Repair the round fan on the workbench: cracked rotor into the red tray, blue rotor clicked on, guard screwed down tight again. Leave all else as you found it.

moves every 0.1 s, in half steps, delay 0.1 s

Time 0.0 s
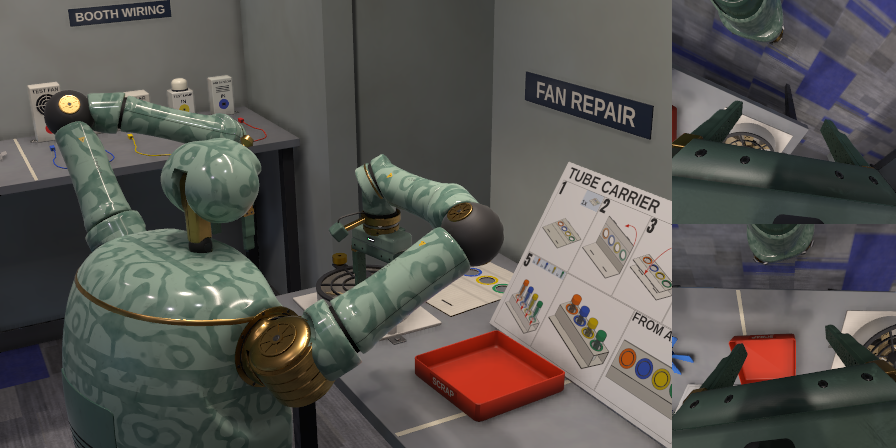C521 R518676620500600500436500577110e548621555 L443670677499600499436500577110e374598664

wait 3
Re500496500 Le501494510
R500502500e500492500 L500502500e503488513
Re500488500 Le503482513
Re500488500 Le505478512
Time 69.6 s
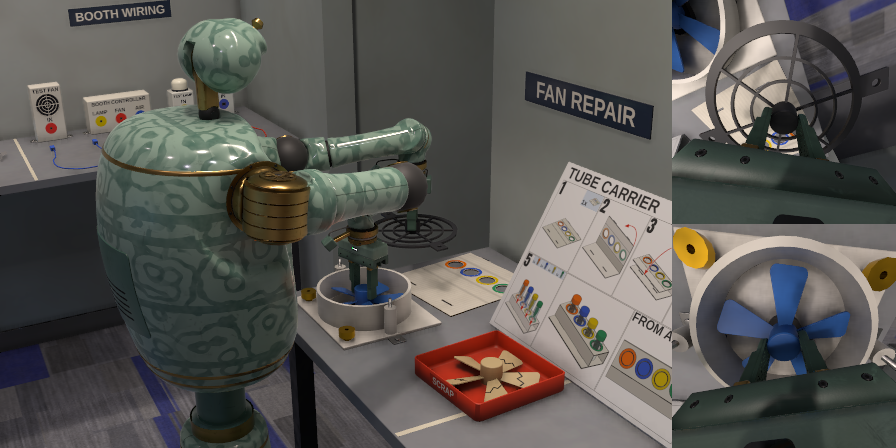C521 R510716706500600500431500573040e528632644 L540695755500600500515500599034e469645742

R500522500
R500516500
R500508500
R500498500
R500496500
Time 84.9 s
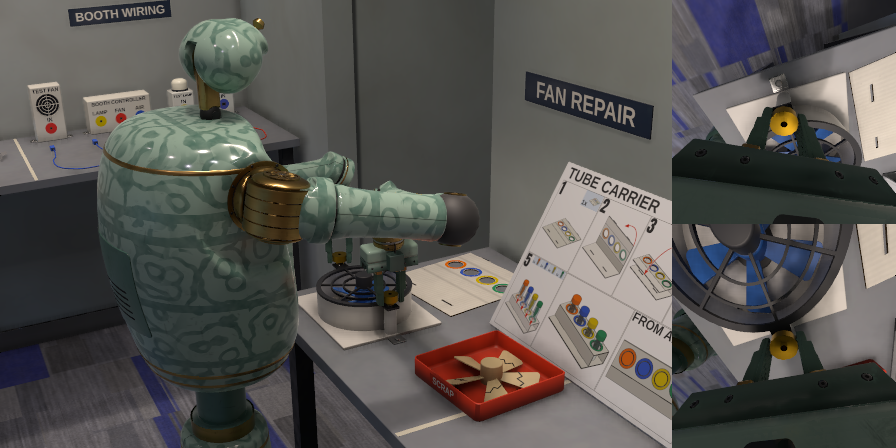C521 R524708678501600500597499522034e547637613 L496708734501600499598499481033e427664756

R497500503500618503500 L498500499503616503500e505516488
R499500504500616503500 L500500500504616501500
R499500504500616503500 L500500500504616501500
R500500503502618504500 L500500500503616500500e504516485
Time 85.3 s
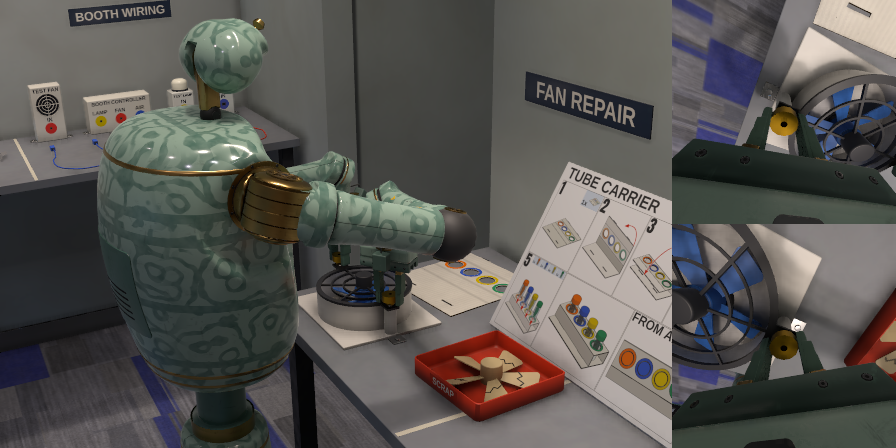C521 R523708678501600499582499443034e546644611 L496708734500600499552499415033e427667753

R500500503502618504500e491528492 L500500500503618500500
R500498503500618503500e495514496 L500500500503618500500
R500498503502616501500e500506497 L500500500503614500500
R500498503502610501500e503500497 L500500500503608500500
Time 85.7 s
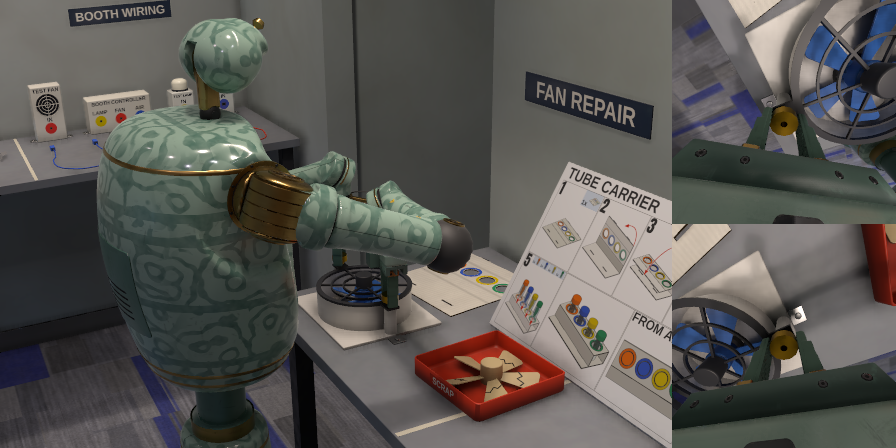C521 R523708679500600499503499400034e544649611 L496708734499600499462499408033e428671750

R500498503502594501500e501496498 L501500498501594498500
R500498503502558501500 L501500498501558498500
R502498501502524501500
L501500498501504498500
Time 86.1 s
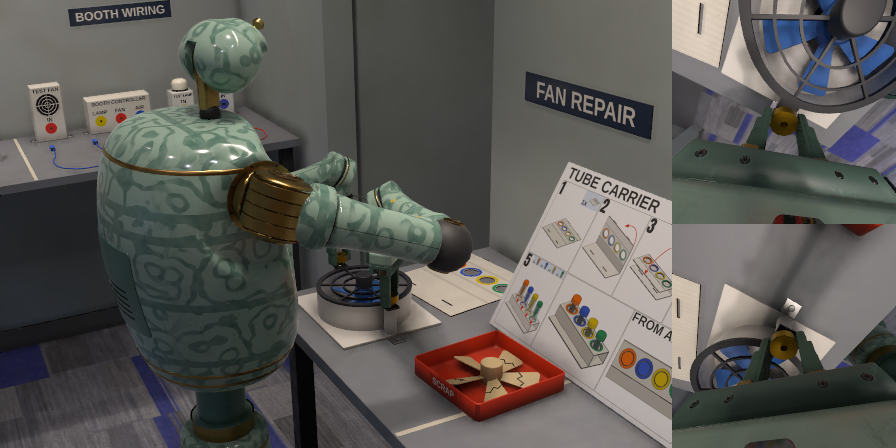C521 R523708679500600499459499409034e544648611 L496708735499600499426499433033e428673748

hold
hold
R500500503502496501513 L500500497501494498514
R500500503502486501500 L500500497501484498500
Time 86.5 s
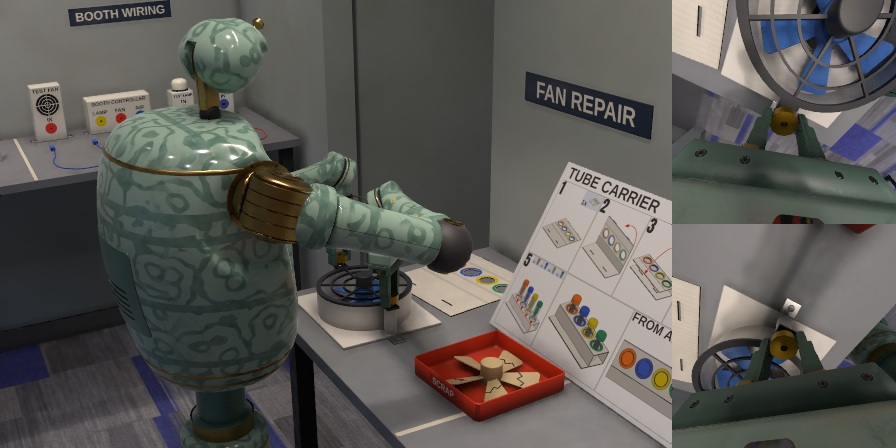C521 R523708679500600499460500408046e544648611 L496708734499600499426499433047e428673748

R500500500502460501500 L500500500501460498500
R498498499503432500500 L499498502501432498500
R498498499503406500500 L499498502501406498500e498488512
R498500499500392500500 L500498500501392498500
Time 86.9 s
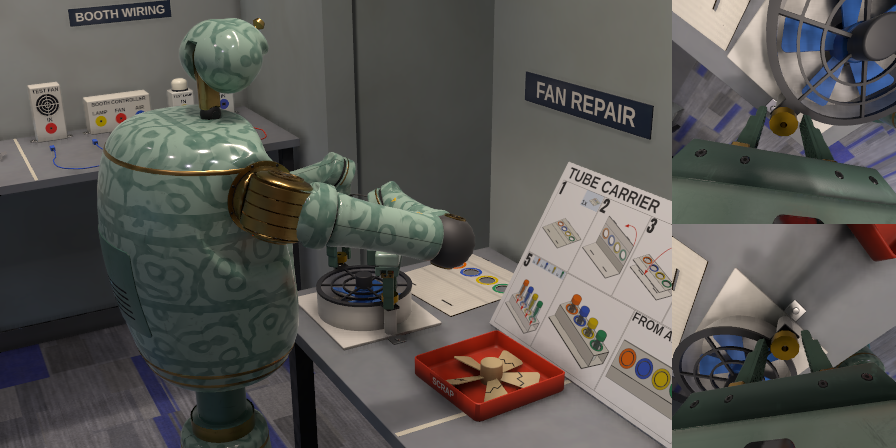C521 R523708679500600500503500400047e546645611 L496708734500600500462500407047e428671750

R500500500500386500500 L500498500500386500500
R500498500500384500500 L500498500500384500500e500484513
R500498500501384498500 L498500499501382498500
R498498499503384500500 L498500499500384497500
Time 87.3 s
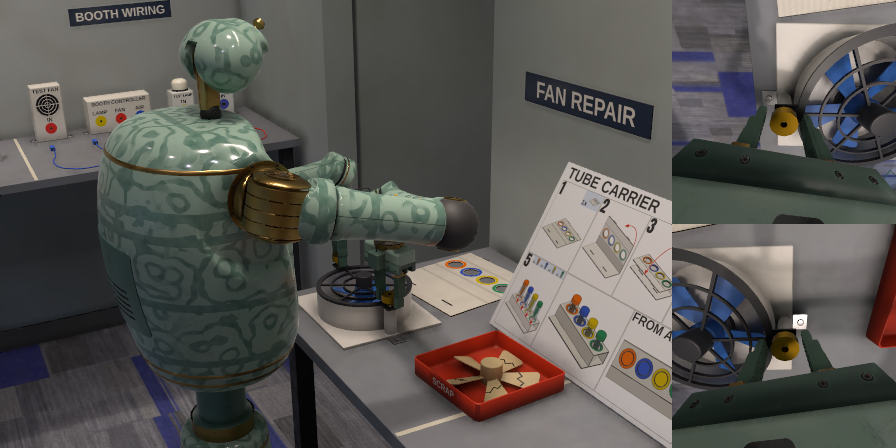C521 R523708679500600500576500435047e547637613 L496708734500600500543500410047e428668753

R498498499502384501500 L500498500498384499500
R500500500500384500500 L500498500498384499500e502488510
R501500498501384498500 L500498500500384500500
R500498500500384500500 L498500499500384500500
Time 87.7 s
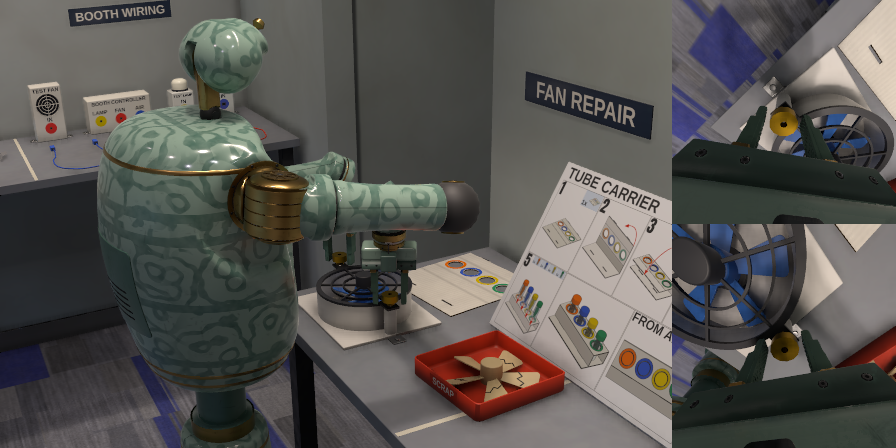C521 R523708679500600500599500512047e548631615 L496708734500600500596500471047e428665755

R498498499500384500500 L498498499500384500500e501486508
R498500499500386500500 L498500499500384500500
R500500500502386501500 L498500499500384500500
R500498500502384501500 L500498500498384499500
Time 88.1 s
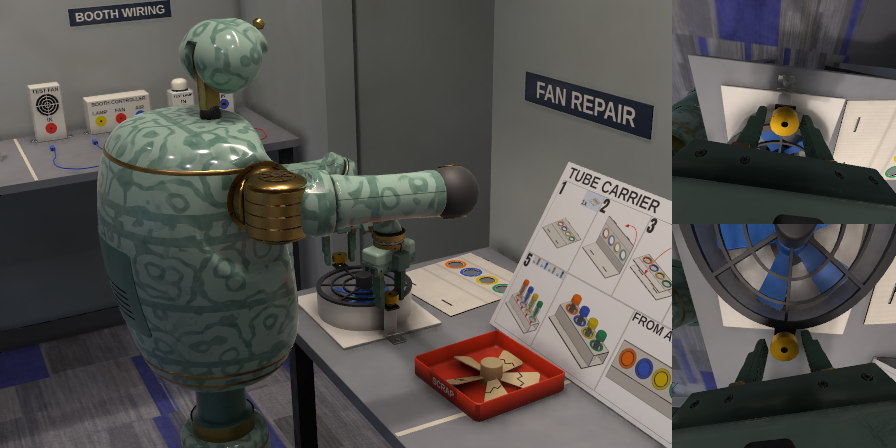C521 R523708679500600500558500581047e548625618 L496708734500600500586500551047e428661757

R500498500501384498500 L500498500500384497500e499490507
R498498499501384498500 L500498500501384498500
R500498500500384500500 L498500499500384500500
R500500500500384500500 L498498499498384499500e501490506
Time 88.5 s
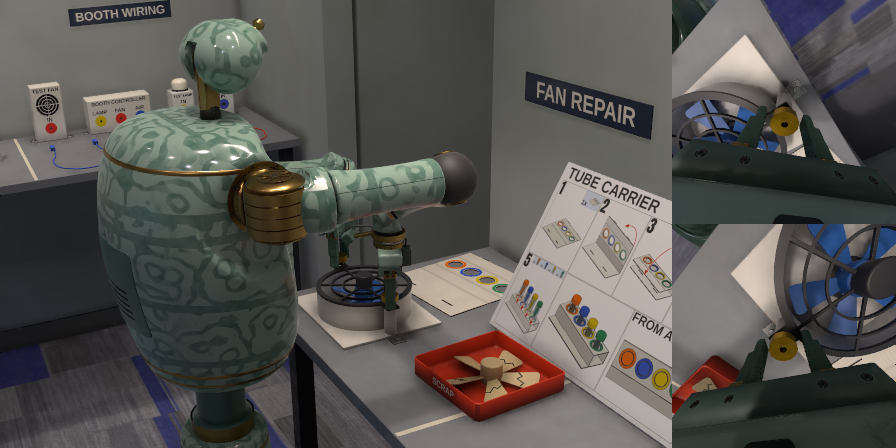C521 R523708679500600500489500599047e547621619 L496708734500600501530499595047e428659758

R500500500500384500500 L500498500498384499500
R498498499500386500500 L498500499498386499500
R498498499500396500500 L498500499500396500500
R498500499500414500460 L500498500500414500460
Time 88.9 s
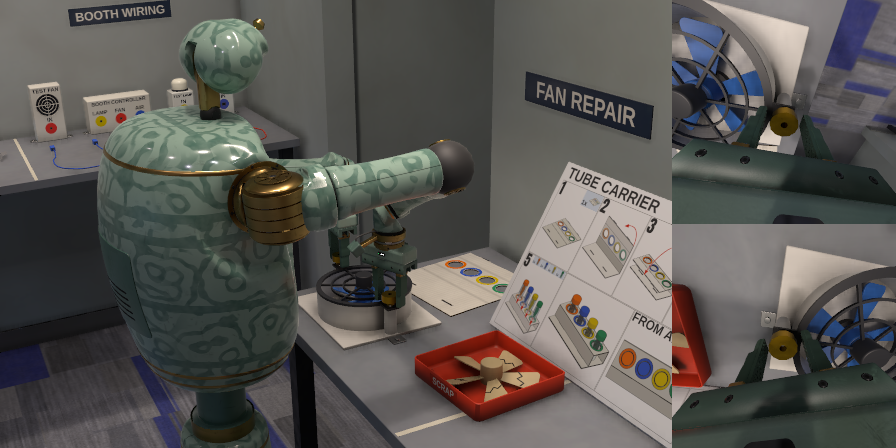C521 R523708679500600500420500560047e546616621 L496708734500600500451500587047e428657760

R500500500500444500460 L500498500500444500460
R500498500500478500465 L500498500498478499466
R500500500500528500500 L500498500500528500500e498508496
R500500500500572500500 L500498500500572500500
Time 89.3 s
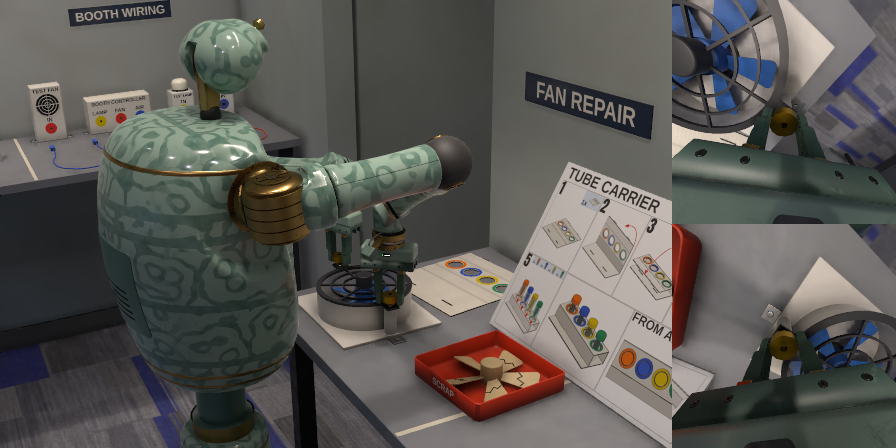C521 R523708679500600500405500532034e545615622 L496708734500600500426500567033e429655761

R500500500500600500500 L500498500500600500500
R497500500500612500500 L500498500500612500500
R497500500500616500500 L501498498500616500500e499514492
R497500500500616500500e507528485 L501498498502616501500
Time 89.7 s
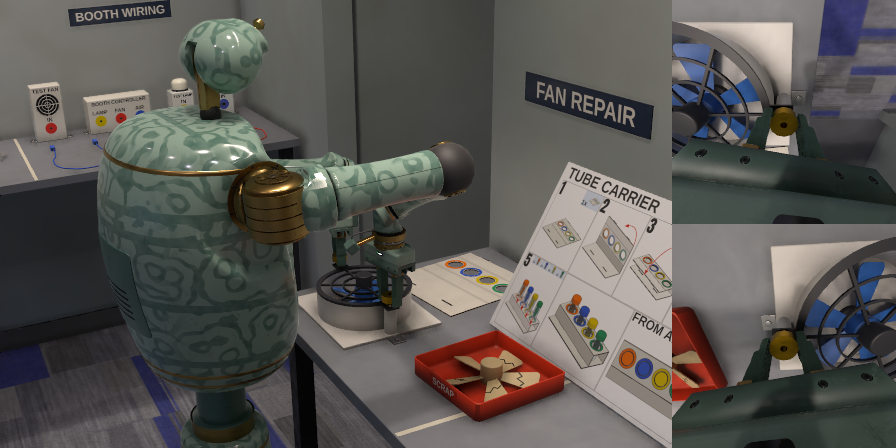C521 R524708679500600500459500591034e546618620 L496708734500600500499500600033e428658759

R497500500499616502500 L501498498502616501500
R497500500499616502500 L501498498502616501500
R499500502499616502500 L500498497502616501500e503514490
R499500502499616502500 L500498497502616501500
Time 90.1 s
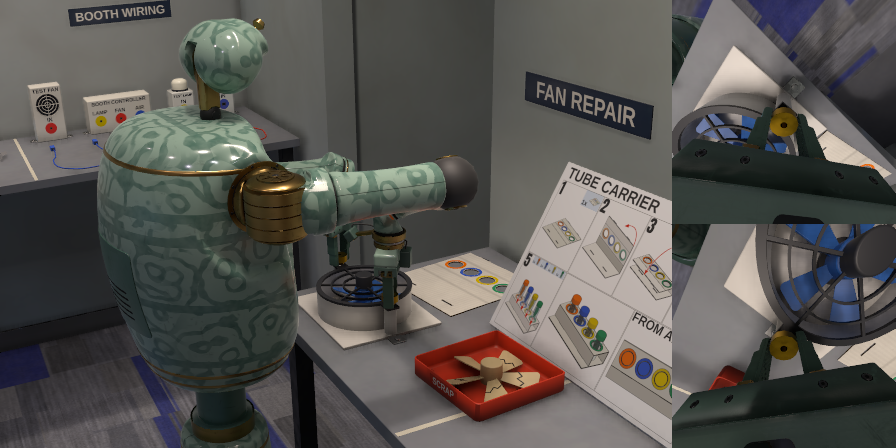C521 R524708679500600500531500595034e547622618 L496708735501600500566500575033e427660758

R499500502499616502500 L500498497502616501500
R497500503500616503500 L500498497502618501500e503514490
R497498503500616503500 L500500497502618501500
R497498503500616503500 L500500497502616501500
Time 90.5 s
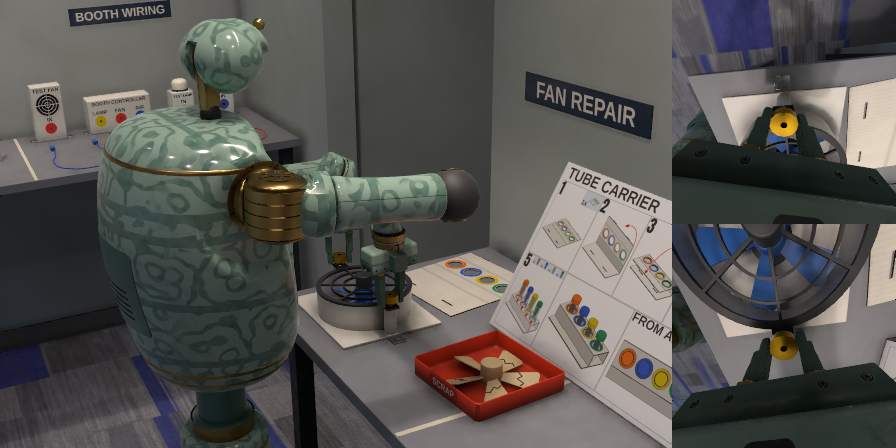C521 R524708679501600500595499532034e548629616 L496708735501600499600499491033e427664756

R497498503500616503500 L500500497503616503500e505514488
R497498503500616503500 L500500497503616500500
R497498503500616503500 L500500497503618500500
R500498503500616503500 L498500499503618500500e503516487
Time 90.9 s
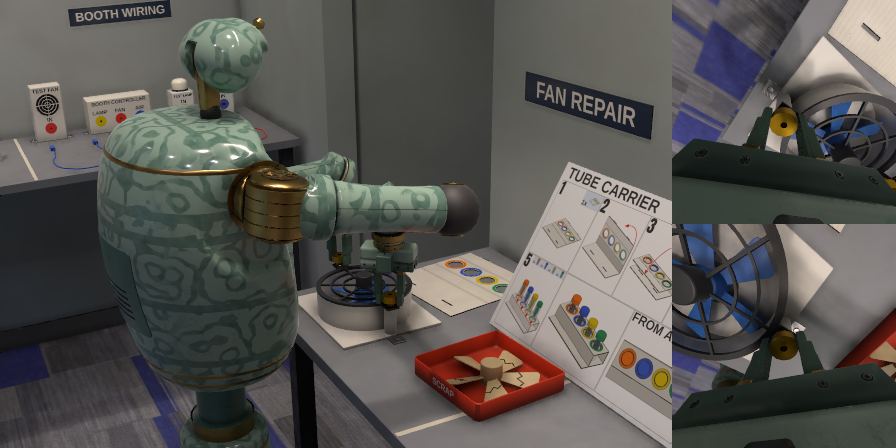C521 R523708679501600500587499451034e548635614 L496708735500600499560499420033e427666754

R500498503500616503500 L498500499503616500500
R500498503500616503500 L498500499503616500500e501520486
R500498503502616501500 L498500499503616500500
R500498503502614501500 L498500499503616500500e501520483
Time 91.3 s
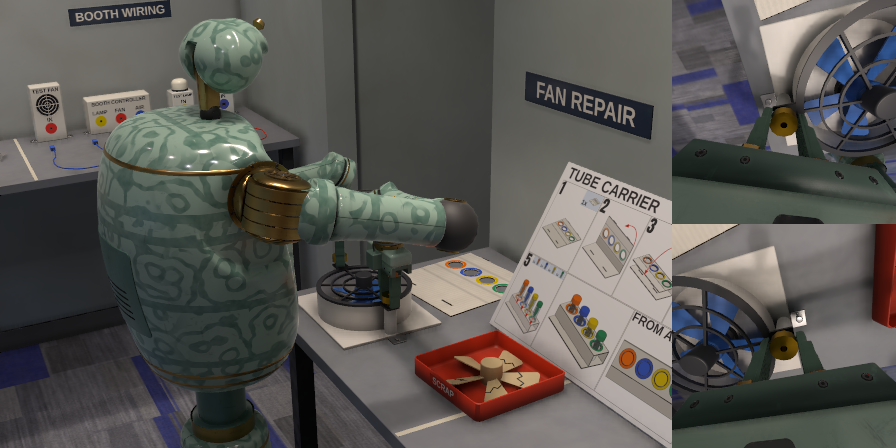C521 R523708679501600499523499403034e547641612 L496708734500600499482499402033e428670751

R500498503502608501500 L498500499503608500500
R500498503502594501500e489538491 L498500499501594498500
R500498503502558501500 L498500499501558498500
R500498503502522501500
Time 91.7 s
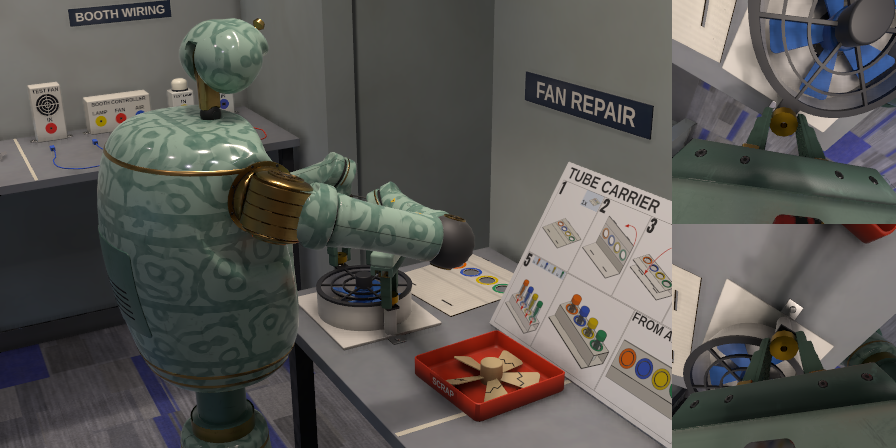C521 R523708679500600499460500408034e545648611 L496708734499600499427499432033e428673748

hold
hold
R502498501502494501513 L500498500501494498514
R502496501502486501500 L500498500501486498500
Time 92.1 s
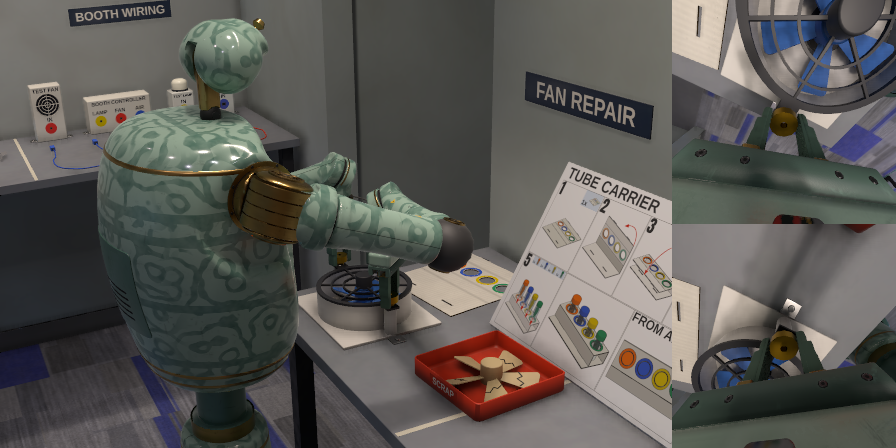C521 R523708679500600499459500409034e545648611 L496708734499600499426499433033e428673748

R499498502502460501500 L500498500501460498500
R497498500502430501500 L498498499501430498500e498492506
R498500499500406500500 L498498499501406498500
R498498499500392500500 L500500500501392498500
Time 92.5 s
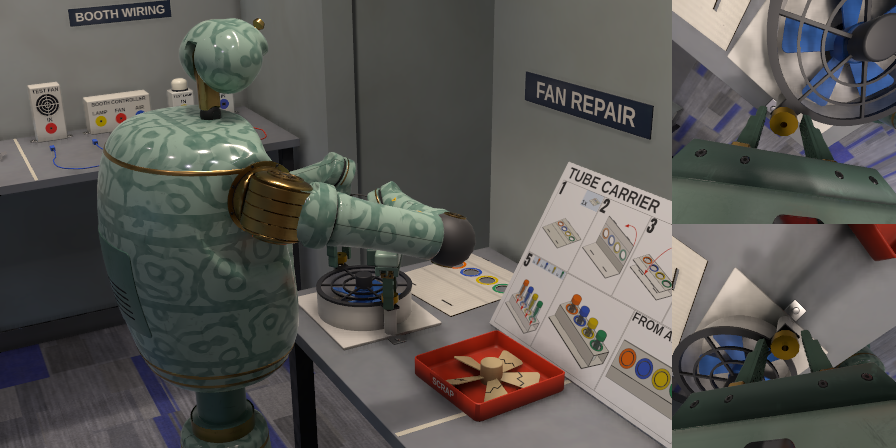C521 R523708679500600500493500400047e546646611 L496708734500600500454500411047e428671749

R498500499500386500500 L500500500500386500500e499484514
R500498500503384500500 L500498500498384499500
R500498500503384500500 L498498499500384500500
R498498499500384500500 L498498499501384498500e498486512
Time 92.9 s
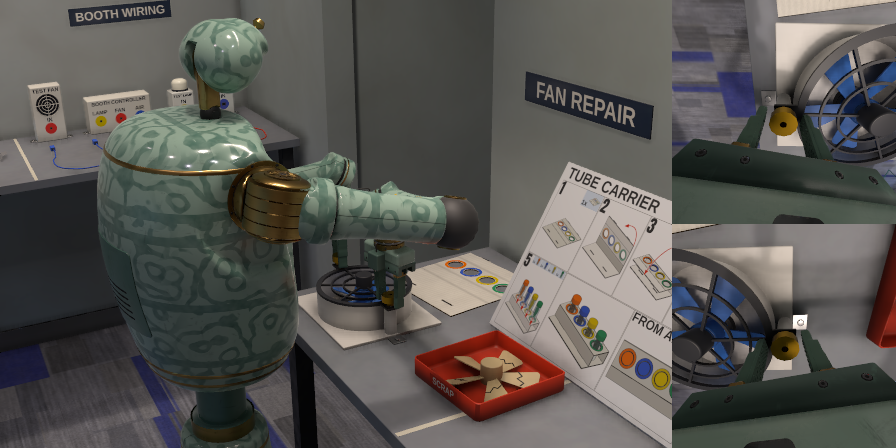C521 R523708679500600500568500427047e547638613 L496708734500600500533500406047e428668752

R498498499500384500500 L500498500501384498500
R500498500500384500500 L500500500498384499500
R500498500500384500500 L499498502498384499500e500488510
R500500500500384500500 L498500499500384500500
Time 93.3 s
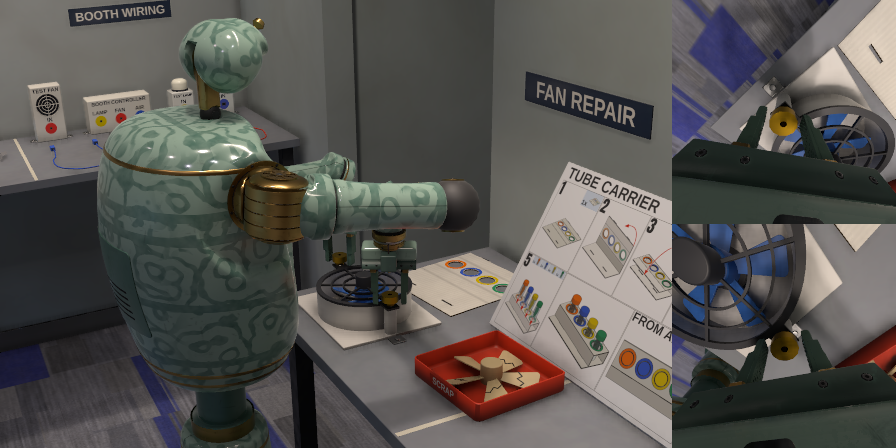C521 R523708679500600500600500502047e548631615 L496708734500600500592500461047e428665755

R498500499502384501500 L498498499500384500500
R500498497502384501500 L500498500500384500500
R500498497500384500500 L498498499498384499500e501490506
R500500500501384498500 L498500499500384500500
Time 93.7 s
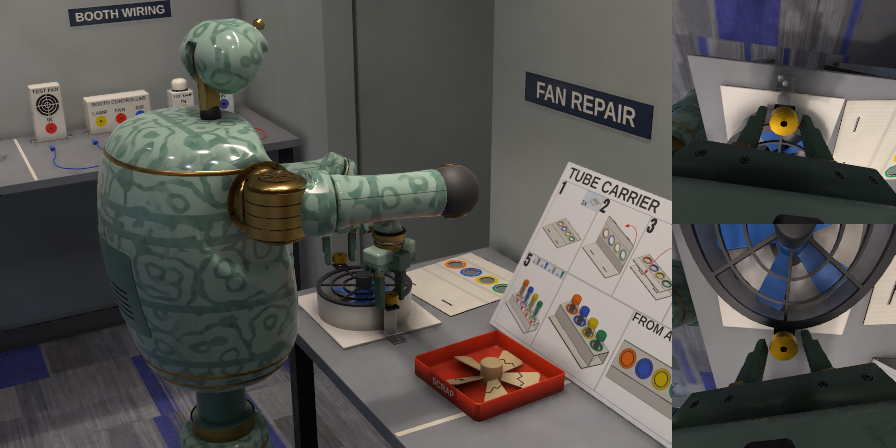C521 R523708679500600500566500575047e548626617 L496708734500600500591500542047e428661757

R499500502501386498500 L498500499500384500500
R498498499500386500500 L500498500501384498500
R498498499500384500500 L500498500500384497500e499490504
R500498500500384500500 L500498500498384499500
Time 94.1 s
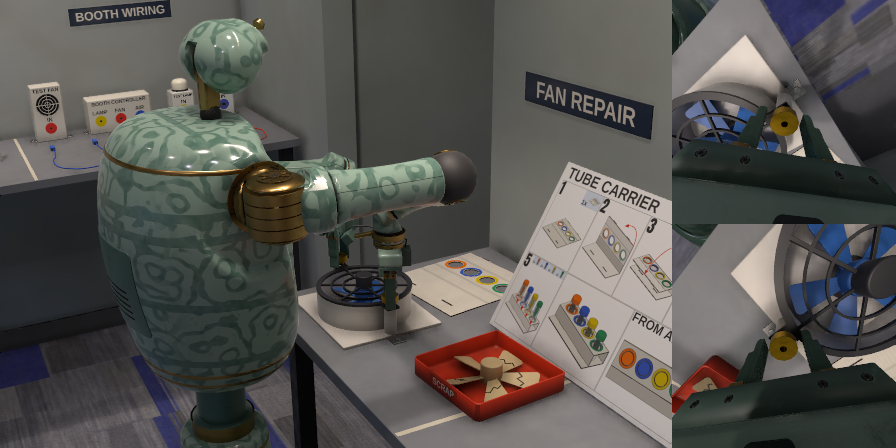C521 R523708679500600500479500598047e547619620 L496708734500600501520499598047e428658759

R500500500500384500500 L498500499498384499500
R500500500500386500500 L498500499500386500500
R500500500500396500500 L498500499500396500500e502494504
R498498499500414500460 L500498500500414500460
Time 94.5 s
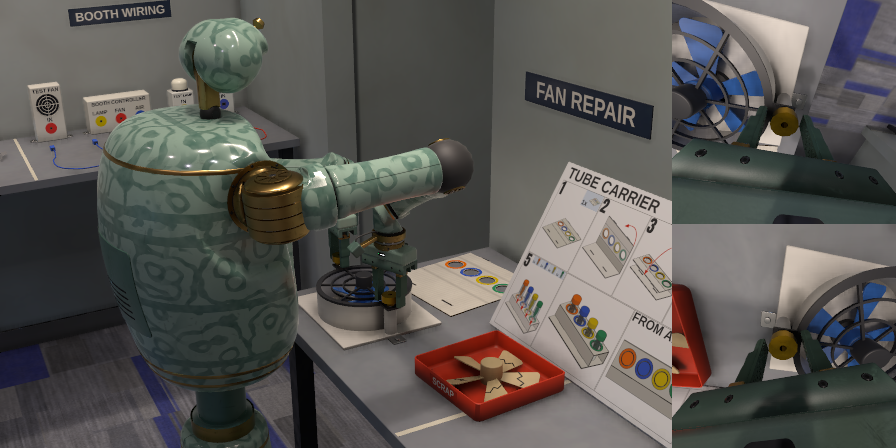C521 R523708679500600500420500560047e546616622 L496708734500600500451500587047e428656760

R498498499500444500460 L500498500498444499460
R498498499500478500460 L500498500498478499466
R498500499500528500490 L500498500500528500500
R498500499500572500490 L500498500500572500500
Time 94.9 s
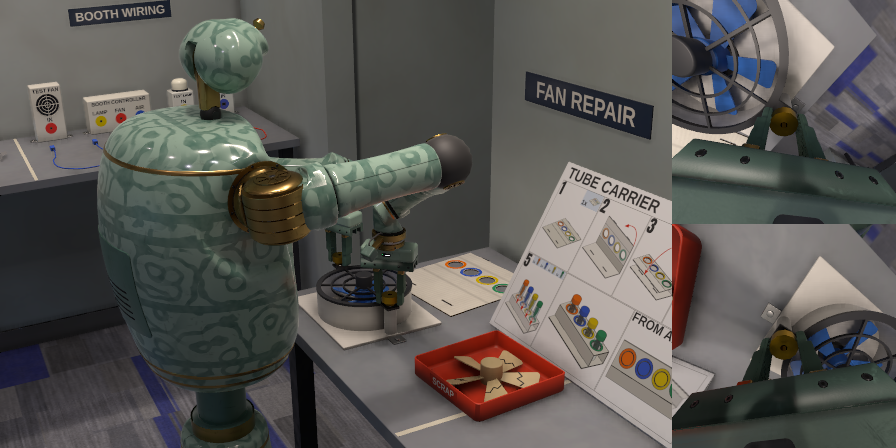C521 R523708679500600500405500532034e545614623 L496708734499600500426499568033e429656760

R498500499500600500490 L500498500500600500500
R498500499500612500500 L500498500500612500500e498514493
R497500500500616500500e506526489 L501498498500616500500
R497500500499618502500 L501498498499616502500
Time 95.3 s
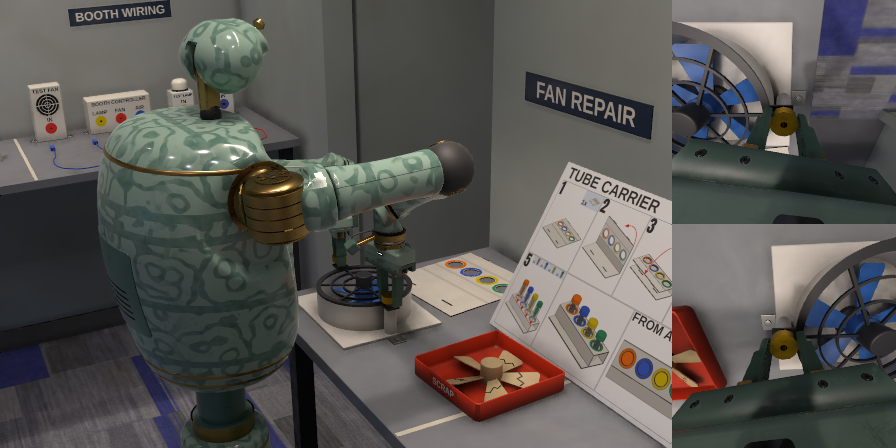C521 R524708679500600500449500586034e546617621 L496708734500600500489500599033e428657759

R497500500499618502500 L501498498499616502500
R497500500499616502500 L501498498500616503500e502512491
R496500502499616502500 L501498498500616503500
R496500502499618502500 L500498497502616501500
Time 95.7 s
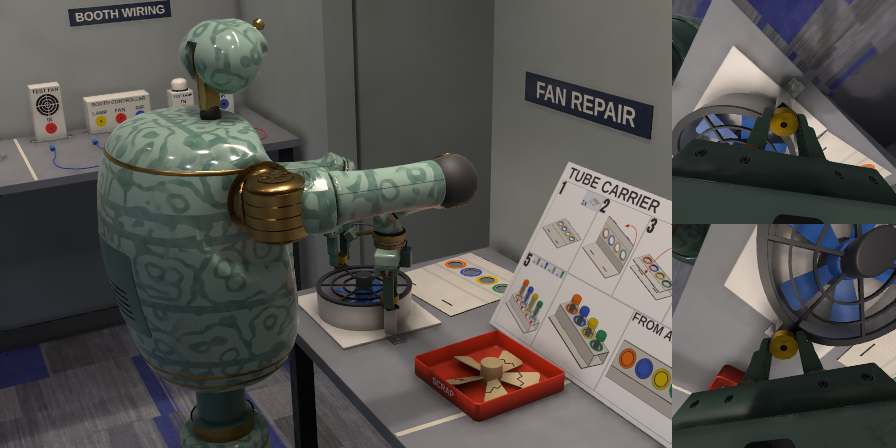C521 R524708679501600500529500596034e547622619 L496708734501600500566500575033e427660758

R496500502500618503500 L500498497502616501500e503514490
R497500503500616503500 L500498497502616501500
R497500503500616503500 L500498497503616503500
R497500503500618503500 L500498497503618503500e506514489
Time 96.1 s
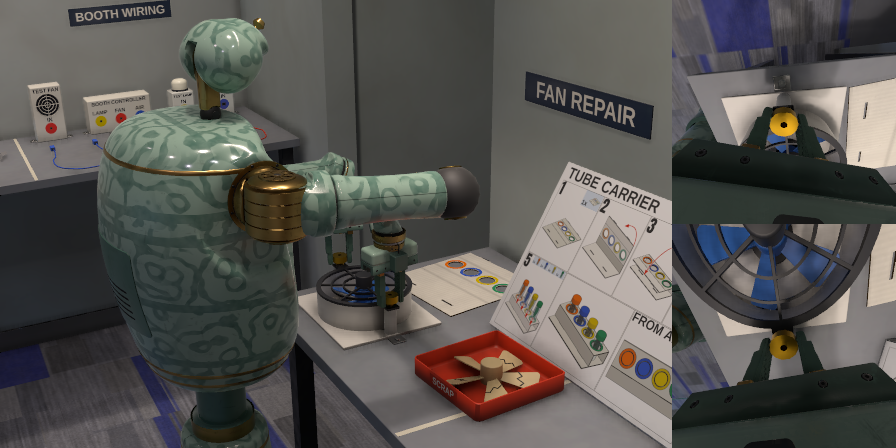C521 R524708678501600500594499533034e548628616 L496708735501600499600499492033e427663756

R497500503500618503500e500538487 L500498497503618503500
R499500504500618503500 L500498497503616503500
R499500504500618503500 L500498497504616501500
R499500504500616503500 L498498499504616501500e503514487
